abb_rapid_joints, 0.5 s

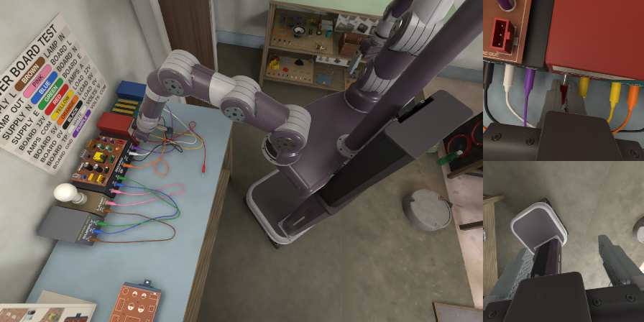R joints 52 -5 16 141 0 29 -31, 189 -354 225, 0 0 -100, -35 -94 0, 94. L joints 39 66 -2 86 -67 3 72, 497 560 49, 33 34 -88, 71 -71 -1, 11. Torso joints 759. Base. Camera -148 513 872, 35 -27 -90, -56 -83 4
T_ROB_R: MoveAbsJ [51.9,-5.3,15.9,140.8,-0.3,28.6,-31.3], vmax, fine, tool0;
T_ROB_R: g_MoveTo 94.0;
T_ROB_L: MoveAbsJ [39.2,66.1,-1.7,86.0,-67.1,3.3,72.0], vmax, fine, tool0;
T_ROB_L: g_MoveTo 10.8;
Set_torso [758.9];
Set_base [0.0,0.0,0.0];

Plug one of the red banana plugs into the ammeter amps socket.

T_ROB_R: MoveAbsJ [52.0,-5.3,15.9,140.8,-0.3,28.5,-31.4], vmax, fine, tool0;
T_ROB_L: MoveAbsJ [39.1,54.5,20.8,74.3,-76.7,3.2,81.7], vmax, fine, tool0;
T_ROB_L: g_MoveTo 0.3;
Set_base [0.0,0.1,0.0];
